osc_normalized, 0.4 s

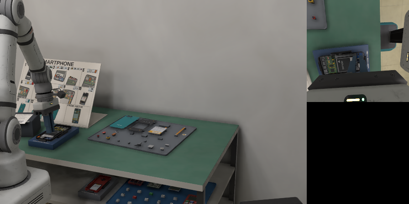R 414 77 868, -8 -15 -99, -100 -2 8, 9. Base. Camera -952 -996 1539, 87 39 -31, 41 -91 -1

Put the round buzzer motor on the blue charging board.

[-0.022, 0.050, -0.113, -0.001, 0.001, 0.011, 0.88, 0.000, 0.000, 0.000]
